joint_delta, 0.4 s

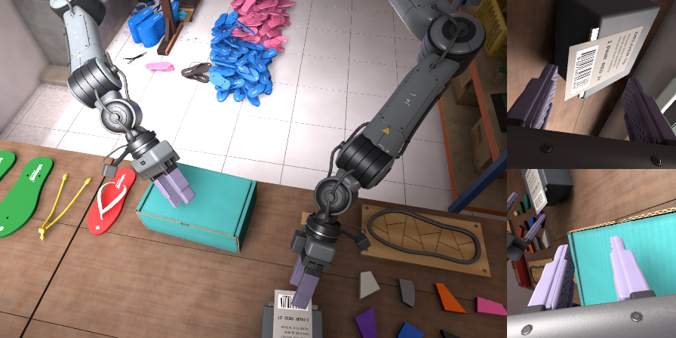R joints 67 24 -73 75 -44 -3 -47, 649 31 162, 34 68 -64, 4 -70 -72, 38. L joints 75 45 -95 72 -27 -18 26, 738 321 107, 71 -8 -70, 70 19 69, 67. Torso joints 404. Base. Camera 940 298 804, -53 -19 -83, -33 94 0

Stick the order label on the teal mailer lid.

R500499500500500500500500 L491476498456513520486500
